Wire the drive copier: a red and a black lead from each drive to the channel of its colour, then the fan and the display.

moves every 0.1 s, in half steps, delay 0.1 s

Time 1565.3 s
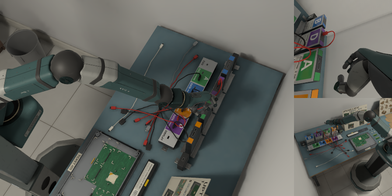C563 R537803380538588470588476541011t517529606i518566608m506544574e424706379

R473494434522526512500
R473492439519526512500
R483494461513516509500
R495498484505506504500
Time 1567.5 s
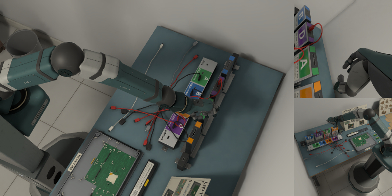C563 R537802380524595478596480518011t517529606i518566608m506544574e430702391

B561499492
B565499491
B568499492
B570500493
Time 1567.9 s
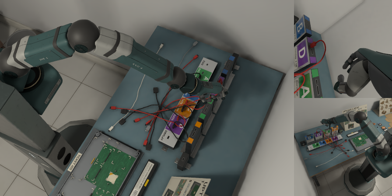C563 R548802400523595478597480516011t517529606i518566608m506544574e441702414

B572499492
B572499491
B570499492
B568500494
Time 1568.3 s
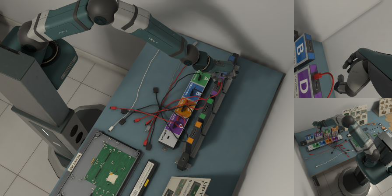C563 R561802423523595477597480514011t517529606i518566608m506544574e455702439

B564500493
B560500492
B554500492
B548500494
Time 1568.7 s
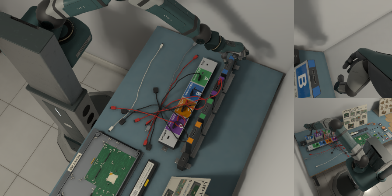C563 R573802443522595476597480512011t517529606i518566608m506544574e467702461

B541500495
B533500496
B524500497
B515500498
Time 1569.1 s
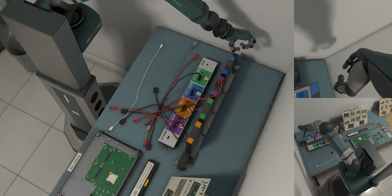C563 R581802455522595476597480510011t517529606i518566608m506544574e474702473

B507500499
hold
hold
hold
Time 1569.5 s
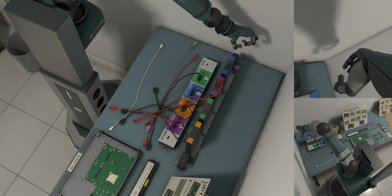C563 R582802456522595476597480510011t517529606i518566608m506544574e475702474

hold
R486496478508510504500
R470494455518522506500
R462492446521526507500
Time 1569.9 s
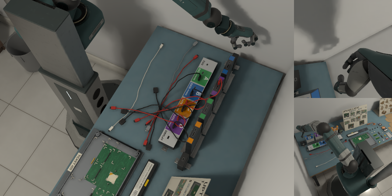C563 R580802454519596479598481504011t517529606i518566608m506544574e473700472

R462492448521526507500
R462490451519528508500
R459492451519528508500
R459490451519528508500
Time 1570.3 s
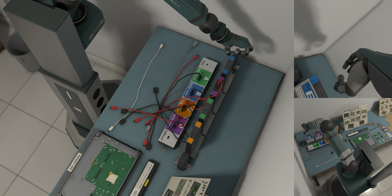C563 R571800444511599491598487482011t517529606i518566608m506544574e469696468

R458494449518528506500
R458498449518528506500
R456506450518528506500
R463524456512522506500
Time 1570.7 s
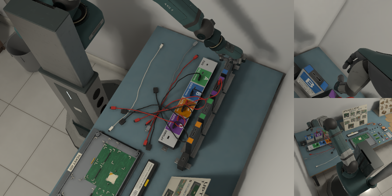C563 R562800434506600503592496461011t517529606i518566608m506544574e466694463

R470542462505514503500
R479550470
R488542481500502503500
R493524491
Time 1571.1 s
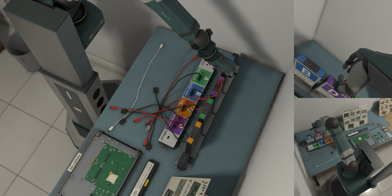C563 R557808427504600506588500453011t517529606i518566608m506544574e467697459

hold
hold
hold
R498526494499500498500t500501500i500498499
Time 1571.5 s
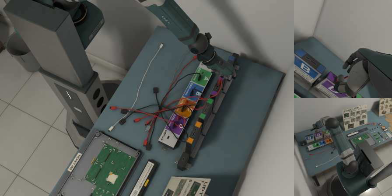C563 R556810426503600506588500453011t517529606i518566608m506544574e467698459

R495548491t501505499i501495498m500500498
R492546483498500501500t500502499i500497499m500500499
R490530480497500502500t501507498i501494498m500500499
R489520489t499498501i499502501m500500503
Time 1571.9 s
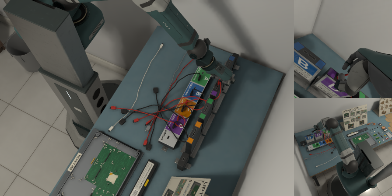C563 R555816423503600505588499453004t519533603i518562606m506544571e469702456

R493518495t499500503i500497501
Rt498499504i500497502
hold
Rt498500504i501495500
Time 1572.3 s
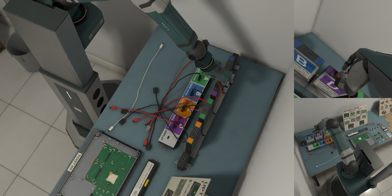C563 R554816422503600504588499453000t520536603i518559608m506544572e469702456

Rt498501504i501495500
Ri501495500
Ri500495500
Rt497500503i500495499
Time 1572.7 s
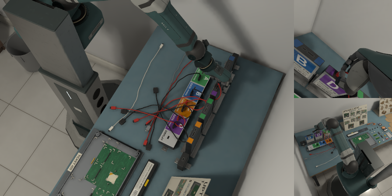C563 R554816422503600504588499453000t520538603i519554608m506544573e469702456

Ri500500499
Rt498501503
Rt498499502i501496498
Rt498499502i501495498m500500499
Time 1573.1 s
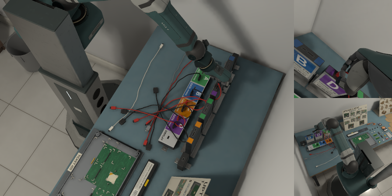C563 R554816422503600504588499453000t520539603i519554608m506544573e469702456

hold
Rt498500502i500495498m500500498
Ri501495498
Rt499502502i501494497m500500499
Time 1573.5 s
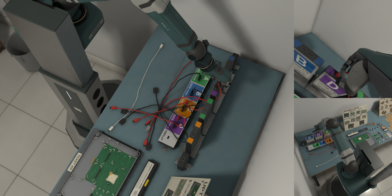C563 R554816422503600504588499453000t519538602i519553608m506544571e469702456

Rm500500499
Rt499503501i501493496m500500498
hold
Rt499504501
Rt499505500i501492495
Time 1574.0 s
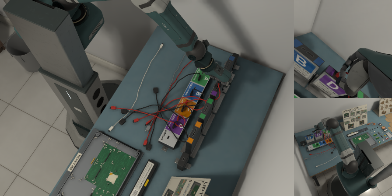C563 R554816422503600504588499453000t519538602i520552608m506544569e469702456

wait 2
Rt500506500i502491494m500500498
hold
Rt500507499i502490493
hold
Rt500508499i503489493m500500499
R497512502t499506500i501491494
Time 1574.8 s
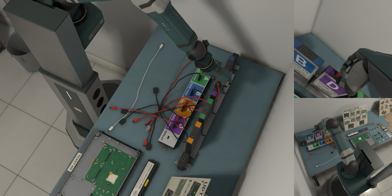C563 R554817422503600504588499453000t519540602i520552607m506544567e469702456

R497504505t499499503i500500498m500500502
R498496507t499491505i499510500m500499504
R497490510500500500500t498489503i498513500m500500506
R498488507t498487504i497513501m500500507
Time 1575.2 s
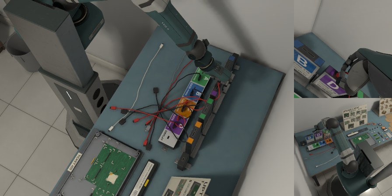C563 R554815423503600505588499453003t518533606i519560607m506544570e468701457

Rt499493501i499507500m500500506
R502498503t499497501i499502500m500500505
R502500503500500500500t500500499
hold
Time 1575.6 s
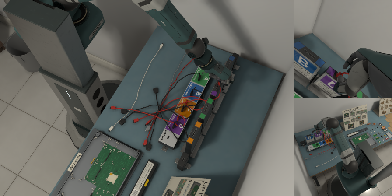C563 R554814424503600505588499453013t517527607i517566608m506544576e468700457

Rm499500500
Rt500501500
R500508500
R501518502m500499499
R500522500
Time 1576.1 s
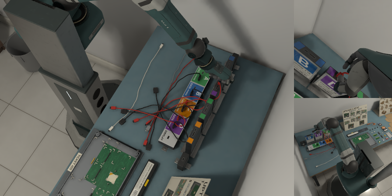C563 R554816424503600505588499453012t517528606i517566608m506543575e469701457

R496520495
R495516494m500500501
Rm500501501
hold
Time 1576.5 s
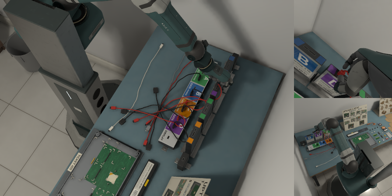C563 R554818423503600504588499453011t517528606i517566608m506543573e469702456

R499506498t500505500i500495500
hold
Ri500495500
Ri501495500
